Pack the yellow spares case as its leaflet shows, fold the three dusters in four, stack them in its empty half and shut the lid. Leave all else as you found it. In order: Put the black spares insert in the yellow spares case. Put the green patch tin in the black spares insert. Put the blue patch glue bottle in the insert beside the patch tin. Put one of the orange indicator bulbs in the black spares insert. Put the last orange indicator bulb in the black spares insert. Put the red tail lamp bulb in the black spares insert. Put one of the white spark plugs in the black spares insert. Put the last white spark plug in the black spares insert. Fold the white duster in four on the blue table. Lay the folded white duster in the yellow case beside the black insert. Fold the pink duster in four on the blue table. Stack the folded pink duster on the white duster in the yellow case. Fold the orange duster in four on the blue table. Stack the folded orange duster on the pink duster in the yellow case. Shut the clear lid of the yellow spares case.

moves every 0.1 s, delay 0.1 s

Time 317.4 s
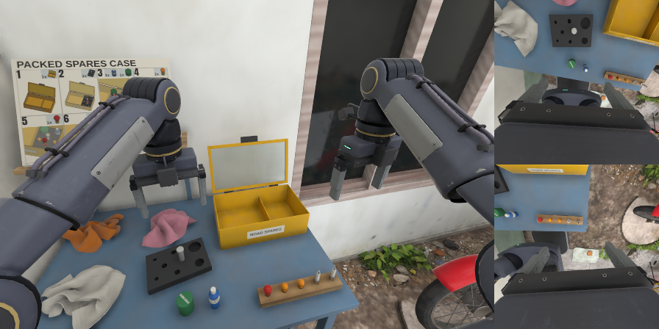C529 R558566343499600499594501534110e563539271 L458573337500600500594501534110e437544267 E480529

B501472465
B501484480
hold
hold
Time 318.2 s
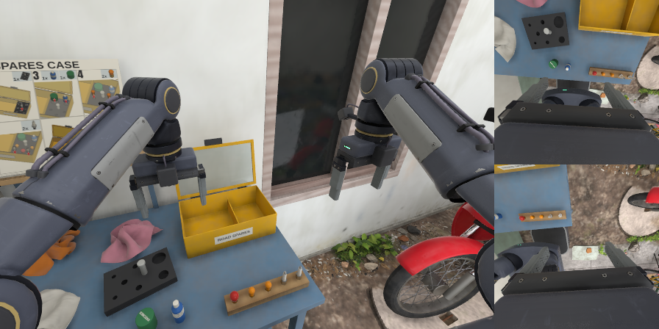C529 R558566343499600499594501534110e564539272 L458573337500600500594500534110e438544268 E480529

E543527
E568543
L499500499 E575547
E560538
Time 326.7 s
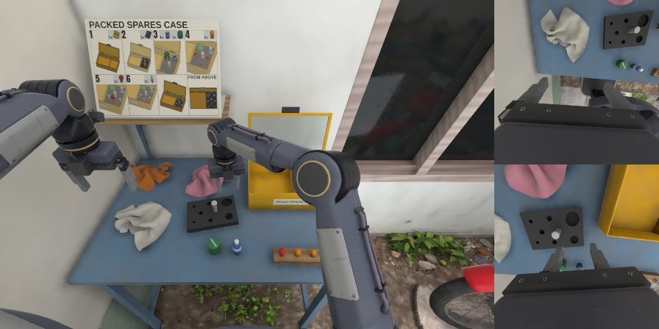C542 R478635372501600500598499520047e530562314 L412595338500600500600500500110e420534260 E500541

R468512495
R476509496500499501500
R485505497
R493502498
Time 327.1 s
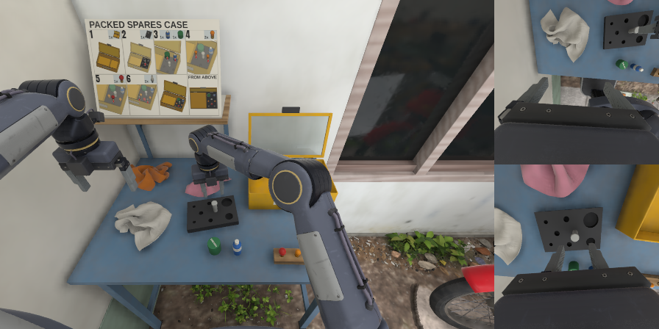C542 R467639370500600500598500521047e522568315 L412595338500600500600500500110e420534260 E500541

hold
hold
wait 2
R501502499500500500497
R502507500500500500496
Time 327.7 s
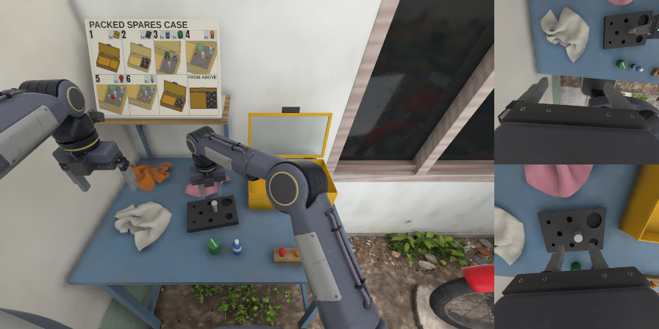C542 R466640370500600500598500521047e521568315 L412595338500600500600500500110e420534260 E500541

R502512500
R502514500500501500500
R502515500500501500496
R503516501501501500495
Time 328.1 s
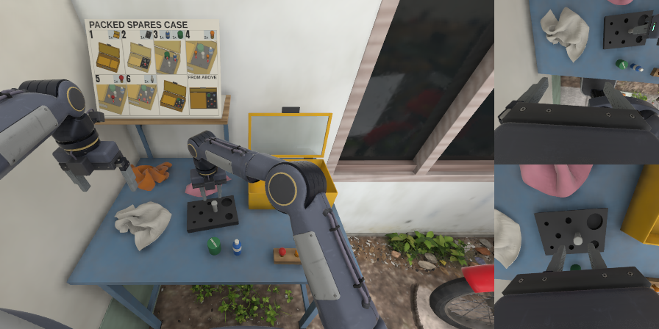C542 R467645371500600500598500521041e521570317 L412595338500600500600500500110e420534260 E500541

R503516501
R502516500500501500500
R502516500
R501518499
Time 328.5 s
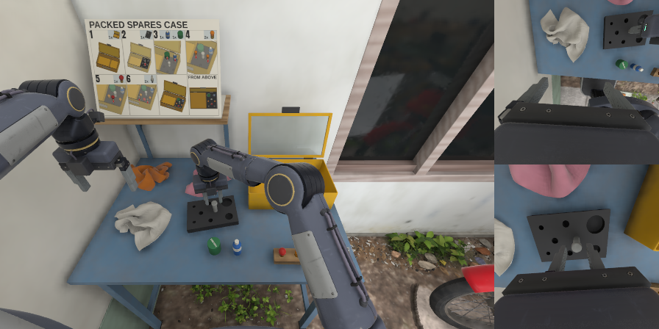C542 R467653371501600500598500519038e520573318 L412595338500600500600500500110e420534260 E500541

R501519499
R501518499500500500497
R501510499500500500497
hold
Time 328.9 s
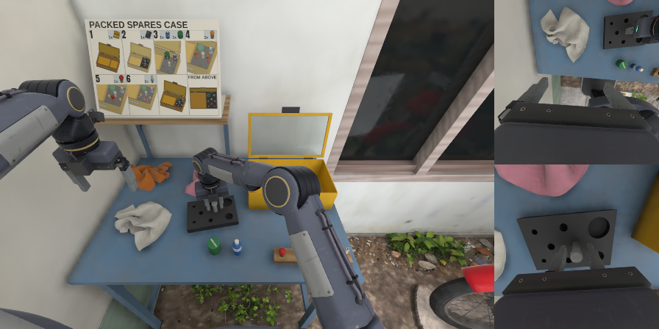C542 R467661371501600500598499519038e520576319 L412595338500600500600500500110e420534260 E500541

hold
hold
hold
hold
R501499499500500501465
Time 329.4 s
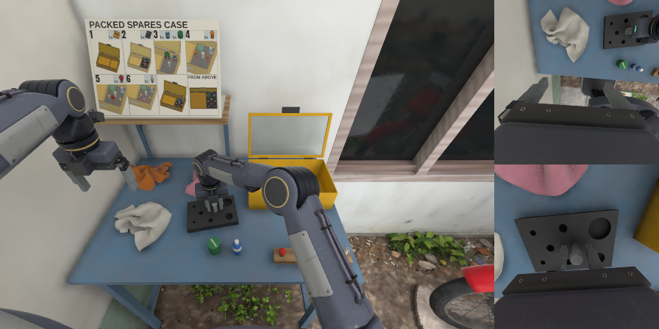C542 R467661371501600500598499519035e520576319 L412595338500600500600500500110e420534260 E500541

hold
hold
hold
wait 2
R501493499
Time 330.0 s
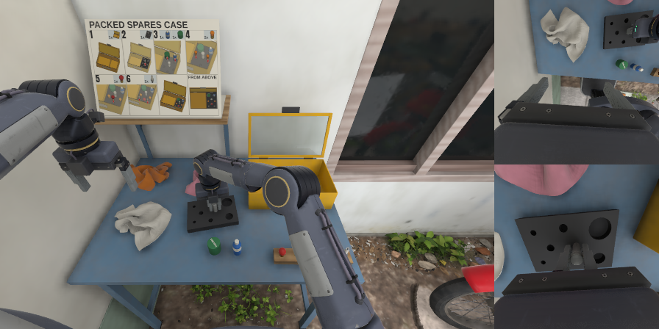C542 R467661371500600500598500519021e520575319 L412595338500600500600500500110e420534260 E500541

R501486499
R500478499
R500473499
R500471499
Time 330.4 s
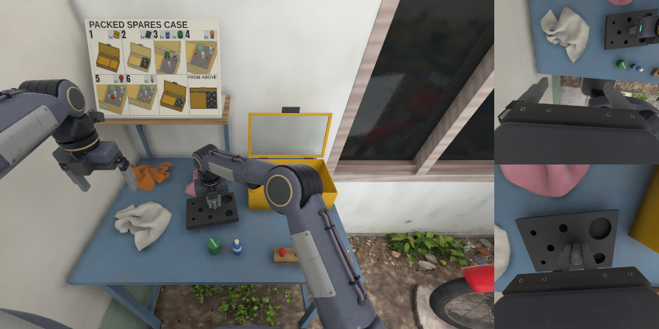C542 R467653371500600500598500519021e521572318 L412595338500600500600500500110e420534260 E500541

R501471499
R501471499501501500500
R501471499
R501472499
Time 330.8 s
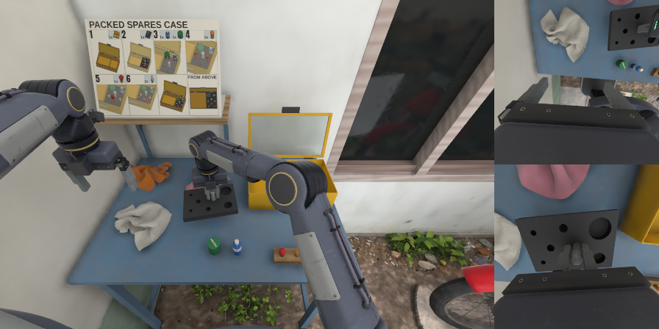C542 R467641371500600501598500519021e521568315 L412595338500600500600500500110e420534260 E500541

R503473500500499500500e502497499
R514483503500494500500
R528492507500490500500
R533498509500488500500
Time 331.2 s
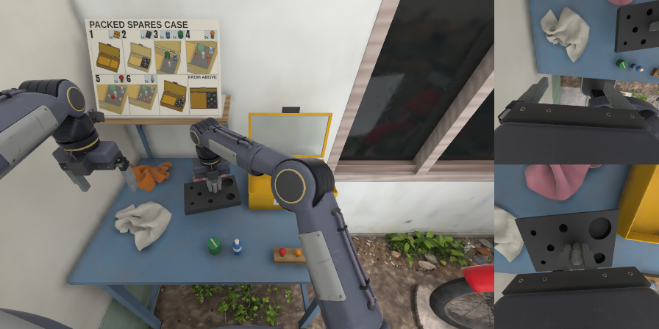C542 R473633373500600501596500527021e526565315 L412595338500600500600500500110e420534260 E500541

R534498510500488500500
R534497509500488500500
R532497508500488500500
R533498509500487500500
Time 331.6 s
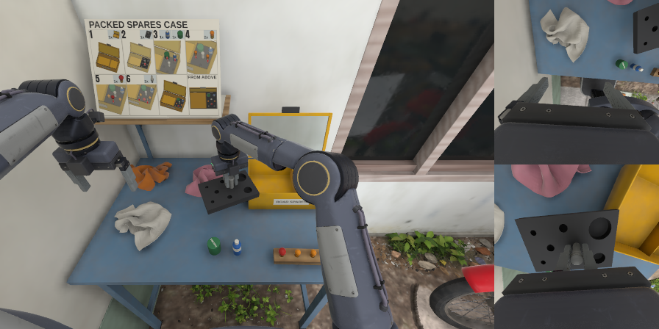C542 R487633377500600501590500545021e536563316 L412595338500600500600500500110e420534260 E500541

R533498509500488500500
R533498509500488499500
R534497510500488499500
R533497510500488500500
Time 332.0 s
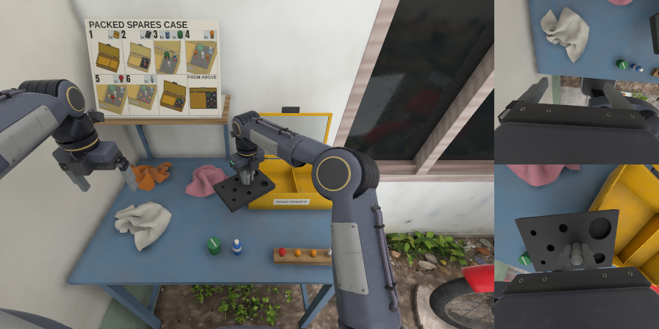C542 R502632382501600501579499561021e544562316 L412595338500600500600500500110e420534259 E500541

R533498509500488500500
R533498508500488500500
R533497509500488500500
R533497509500488500500
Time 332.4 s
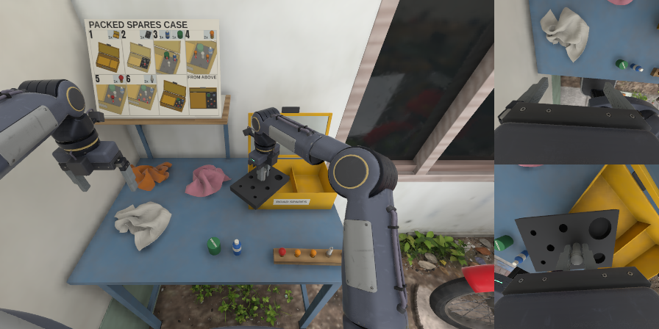C542 R516632386500600501566499575021e552563317 L412595338500600500600500500110e420534259 E500541

R533498509500487500500
R533498509500487500500
R533498509500488500500
R531498510500488500500
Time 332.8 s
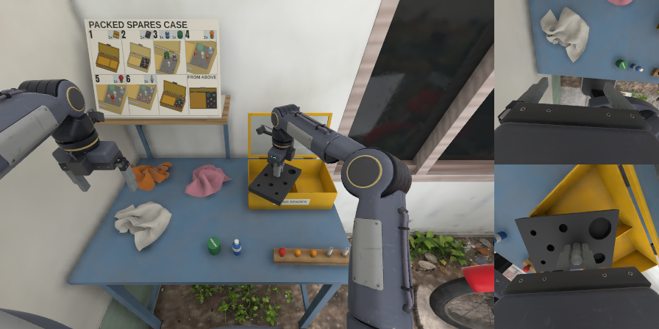C542 R530632391500600501551500586021e559565317 L412595338500600500600500500110e420534259 E500541

R529499510500488500500
R529500511500488499500
R528499511500488499500
R529499510500488500500
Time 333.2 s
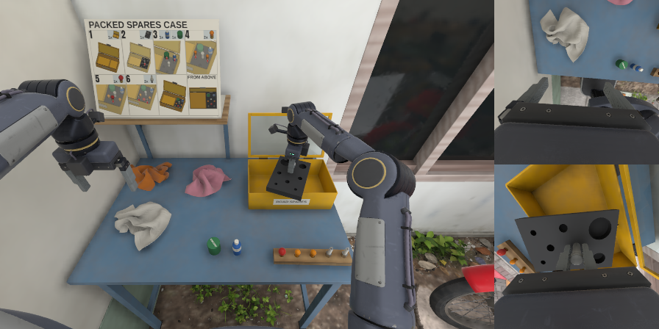C542 R543632396501600500533499594021e563569319 L412595338500600500600500500110e420534259 E500541

R528499510500488500500
R530499510500488500500
R528499510500488500500
R529499511500488500500
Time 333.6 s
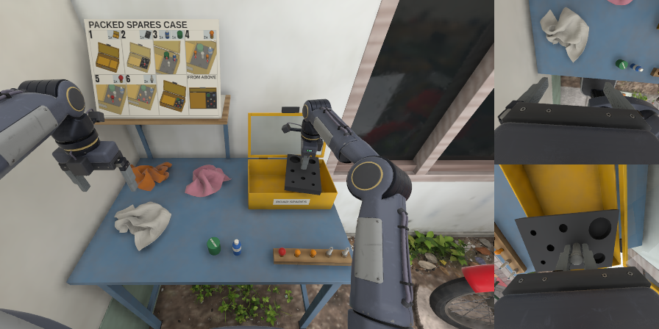C542 R556632401500600500515500599021e565575322 L412595338500600500600500500110e419534259 E500541

R527499510500489500500
R521500507500491499500
R514500504500494499500
R506499501
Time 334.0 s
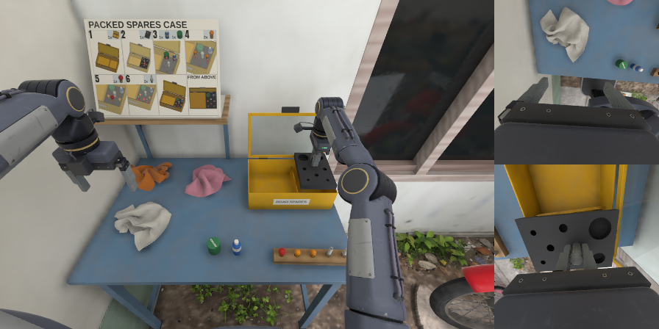C542 R565632405500600500501500600021e563584327 L412595338500600500600500500110e419534259 E500541

R502498499
hold
hold
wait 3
R499499497
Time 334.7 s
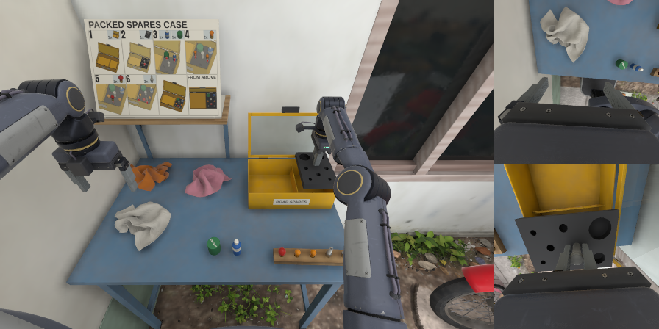C542 R566632405501600500501500600021e562585327 L412595338500600500600500500110e419534259 E500541

hold
hold
hold
R500503497500499501500
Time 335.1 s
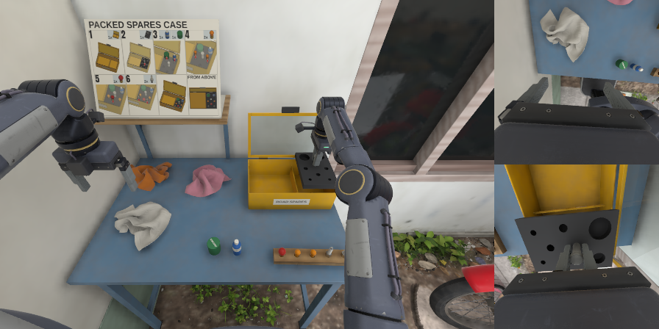C542 R565632405501600500501500600021e563584327 L412595338500600500600500500110e419534259 E500541

R499506497500498501500
R500508498
R500508498
R500508498
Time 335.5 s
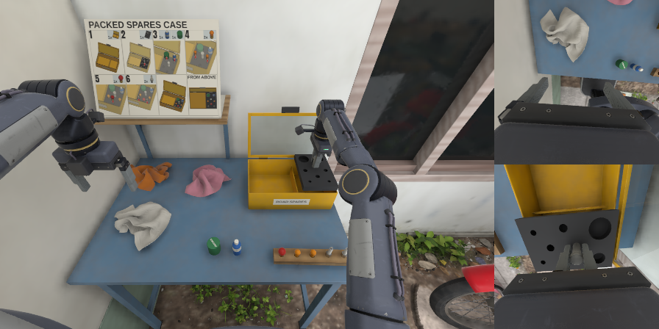C542 R565635405500600500499500600021e565583326 L412595338500600500600500500110e419534259 E500541

R500508498
R500509499
R500509498
R500506498
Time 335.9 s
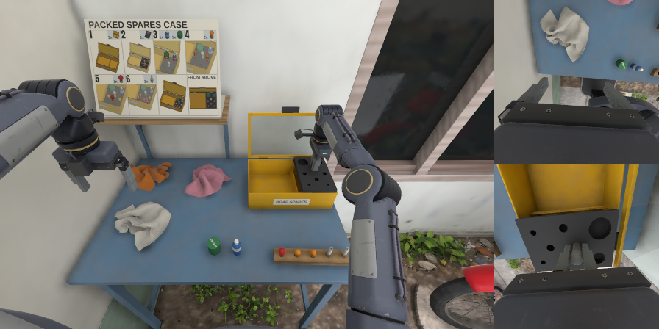C542 R565640404500600500499500600021e567583326 L412595338500600500600500500110e419534259 E500541

R500503498
hold
hold
hold
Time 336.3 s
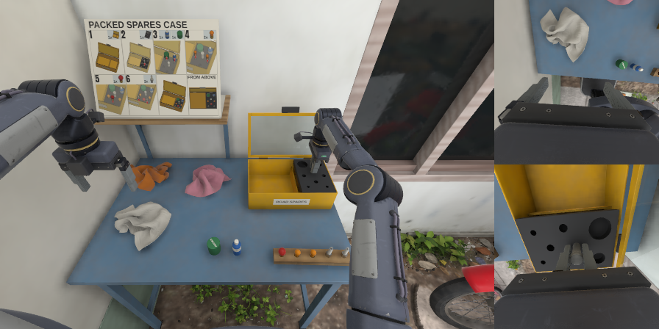C542 R565641404500600500500500600021e567583325 L412595338500600500600500500110e419534259 E500541

R501503499
R501507499499501500500
R501510499
R500510499
R500510498
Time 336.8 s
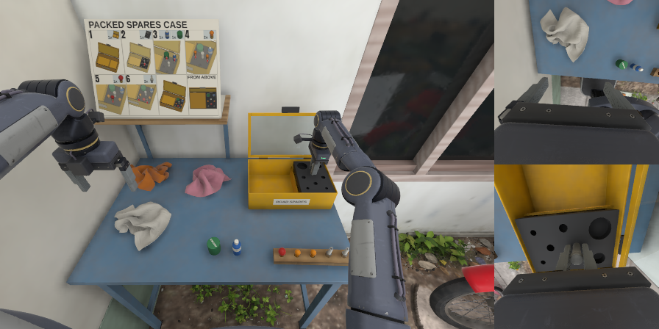C542 R565645405500600499500501600021e567586326 L412595338500600500600500500110e419534259 E500541

R500510498
R500510498e504505500
R500509498e504506501
R500505499
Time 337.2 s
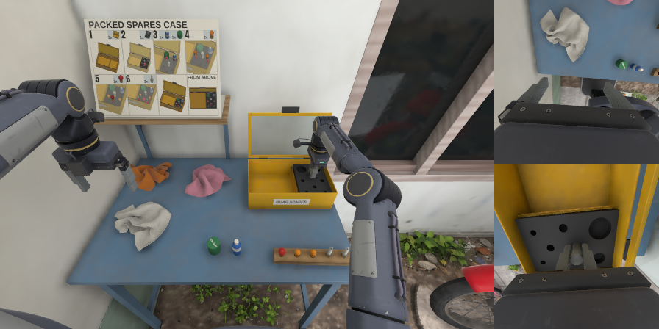C542 R565650404500600499500501600021e569587326 L412595338500600500600500500110e419534259 E500541

hold
hold
R500498498
hold
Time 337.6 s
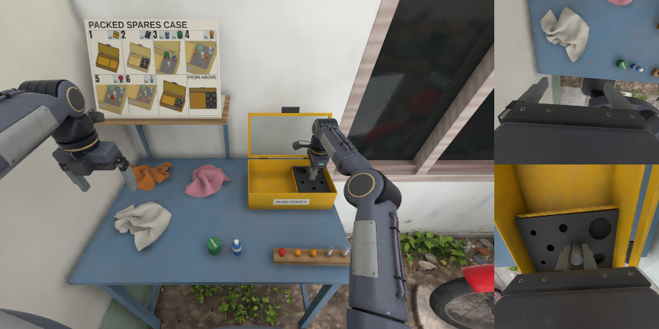C542 R565651405500600499500501600021e569587326 L412595338500600500600500500110e419534259 E500541

hold
hold
hold
R500500499
R500503499
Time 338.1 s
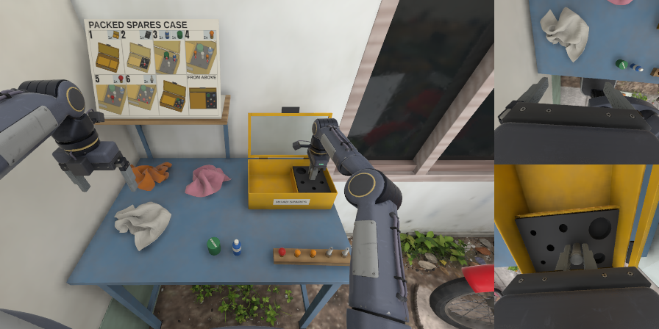C542 R565651405500600499500501600021e569587326 L412595338500600500600500500110e419534259 E500541

R500505498
R500506498
R501507499501500500500
R500508499
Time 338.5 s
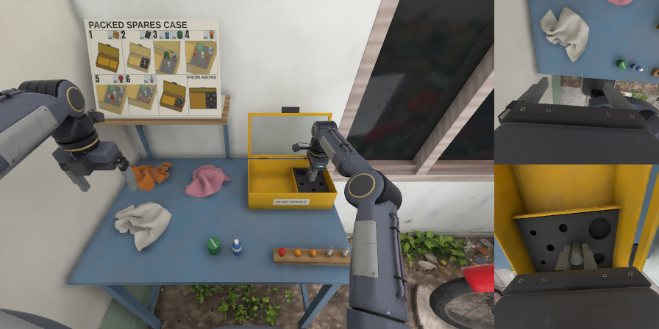C542 R565655405500600500500500600021e570588326 L412595338500600500600500500110e419534259 E500541

R500507498
R500507498
R500507499
R500507499
